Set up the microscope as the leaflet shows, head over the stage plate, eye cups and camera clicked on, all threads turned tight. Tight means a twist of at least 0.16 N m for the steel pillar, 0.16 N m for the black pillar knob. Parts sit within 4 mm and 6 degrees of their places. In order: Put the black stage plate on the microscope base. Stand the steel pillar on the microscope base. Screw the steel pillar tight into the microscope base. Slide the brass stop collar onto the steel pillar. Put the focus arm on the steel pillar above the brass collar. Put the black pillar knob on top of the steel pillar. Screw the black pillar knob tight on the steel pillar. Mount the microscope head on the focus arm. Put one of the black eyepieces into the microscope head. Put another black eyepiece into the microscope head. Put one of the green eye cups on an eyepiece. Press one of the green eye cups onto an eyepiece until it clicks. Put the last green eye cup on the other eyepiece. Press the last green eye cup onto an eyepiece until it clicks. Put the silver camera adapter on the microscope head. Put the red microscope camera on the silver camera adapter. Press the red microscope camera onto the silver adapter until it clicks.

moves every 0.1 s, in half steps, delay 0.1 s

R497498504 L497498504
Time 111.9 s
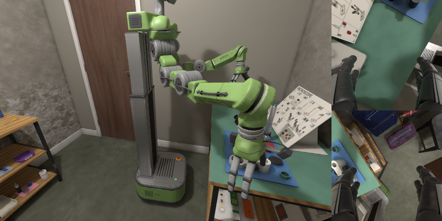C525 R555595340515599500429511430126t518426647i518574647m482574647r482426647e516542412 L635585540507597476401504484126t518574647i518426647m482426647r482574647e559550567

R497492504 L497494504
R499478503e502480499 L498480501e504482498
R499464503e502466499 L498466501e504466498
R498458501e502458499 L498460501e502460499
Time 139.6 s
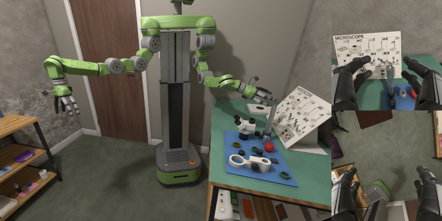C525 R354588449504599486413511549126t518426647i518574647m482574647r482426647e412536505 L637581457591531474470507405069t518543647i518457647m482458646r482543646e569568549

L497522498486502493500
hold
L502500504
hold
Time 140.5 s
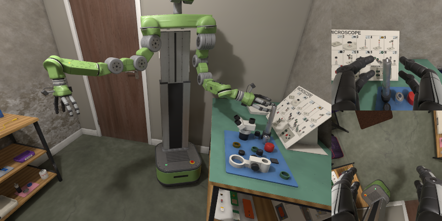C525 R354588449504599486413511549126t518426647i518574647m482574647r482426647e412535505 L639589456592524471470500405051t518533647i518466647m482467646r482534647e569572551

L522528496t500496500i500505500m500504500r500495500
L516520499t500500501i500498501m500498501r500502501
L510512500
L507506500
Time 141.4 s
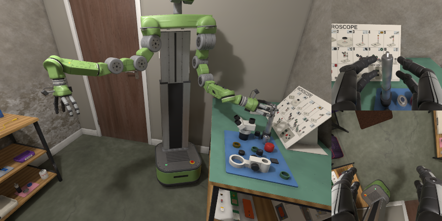C525 R354588449504599486413511549126t518426647i518574647m482574647r482426647e412535505 L644596454592524470469500405043t518530647i518471647m482471646r482530647e570574548

Lt500488500i500512500m500512500r500488500
Lt500489500i500512500m500512500r500488500
Lt500495498i500507498m500507498r500493498
Lt500483492i500524488m500523489r500478489
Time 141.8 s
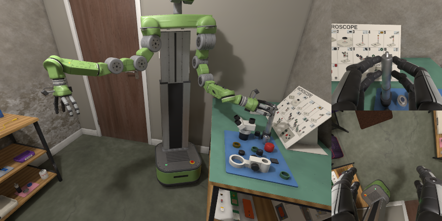C525 R354588449504599486413511549126t518426647i518574647m482574647r482426647e412535505 L644596454592524470469500405021t518518647i518481647m482482647r482519647e570574548

Lt500472484i500539475m500538476r500463477
Lt500468481i500543471m500542472r500458473
Lt500468480i500543470m500542472r500458472
Lt500468481
Li500544470r500459473
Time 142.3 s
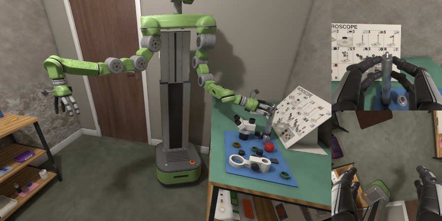C525 R354588449504599486413511549126t518426647i518574647m482574647r482426647e412535505 L644596454592525471469500405017t519516645i518483646m482484645r482516645e570573548

L503496502
L502480501
L502456501
L502424501
L502406504i500545469m500539475r500462476
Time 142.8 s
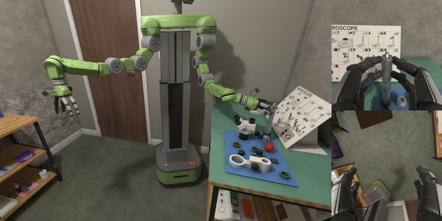C525 R354588448504599486413511549126t518426647i518574647m482574647r482426647e412535505 L644593454592525471470500405018t519516646i518483646m482486644r482514644e570573548

L512396508
L526400515498496499500
L546402529500492500500
L563402538501488503500
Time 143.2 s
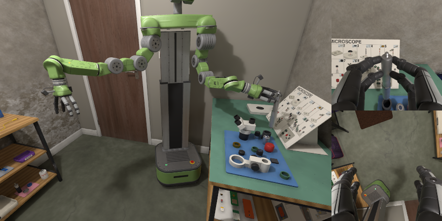C525 R354588449504599486413511549126t518426647i518574647m482574647r482426647e412535505 L646574456592525471470500405018t519516646i518483646m482486645r482514644e570568548

L575406549501482503500
L580410553499476504500
L583420556501474503500
L585426560499472502500
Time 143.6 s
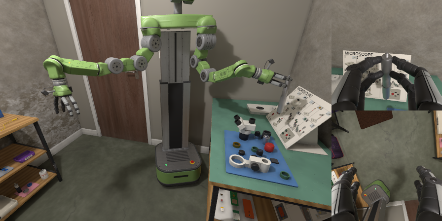C525 R354588449504599486413511549126t518426647i518574647m482574647r482426647e412535505 L661556465594528482482500402017t519516646i518483646m482486645r482514645e574562544

L584434565500470500500
L583440569501470498500
L585448575499470497500
L586458583501472496500
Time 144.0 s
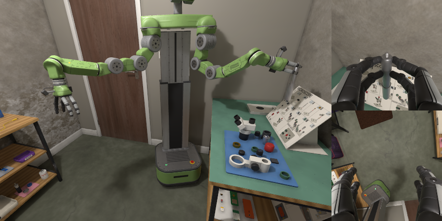C525 R354588449504599486413511549126t518426647i518574647m482574647r482426647e412535505 L678542478596529502502501400017t519516646i518483646m482486645r482514645e582556537

L586468590502476494500
L584482596502478494500
L578496602499484494500
L572512607499488494500
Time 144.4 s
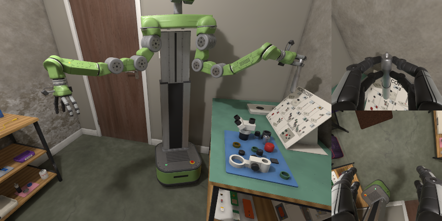C525 R354588449504599486413511549126t518426647i518574647m482574647r482426647e412535505 L696536496595526519519501402017t519516646i518483646m482486645r482514645e590553535

L564528609
L556540609
L549554606
L541566603
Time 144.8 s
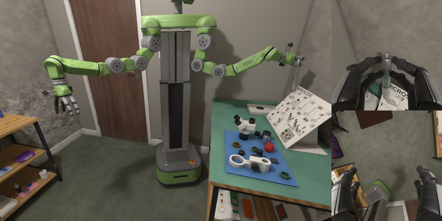C525 R354588449504599486413511549126t518426647i518574647m482574647r482426647e412535505 L710540517594524524525500403017t519516646i518483646m482486645r482514645e593556542

L534576599
L530584594
L524596585
L518600576
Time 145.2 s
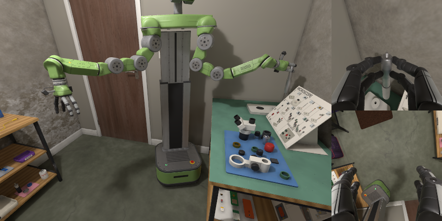C525 R354588449504599486413511549126t518426647i518574647m482574647r482426647e412535505 L717553535594524524525500403017t519516646i518483646m482486645r482514645e591563550

L514600561
L510592546
L504578527
L500558514t500468480i500545468
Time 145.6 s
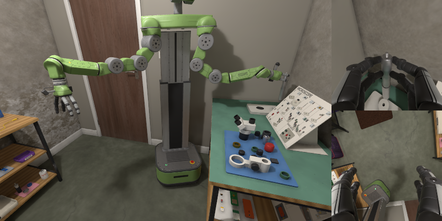C525 R354588449504599486413511549126t518426647i518574647m482574647r482426647e412535505 L722573550594524524525500403017t519516646i518483646m482486645r482514645e589569555

L499528504
L499508502
hold
hold
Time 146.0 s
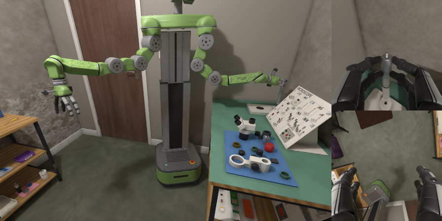C525 R354588449504599486413511549126t518426647i518574647m482574647r482426647e412535505 L722583552594524524525500403017t519516645i518483646m482486645r482514645e588571555

hold
L499498502
L498496503
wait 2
L499496502
hold
L499498502500500500500
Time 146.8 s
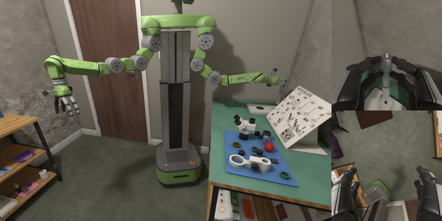C525 R354588449504599486413511549126t518426647i518574647m482574647r482426647e412535505 L722583552594524524525500403017t519516645i518483646m482486645r482514645e588571555

L498506499499500509500
L498514499499500516500
L498512499
L499508502
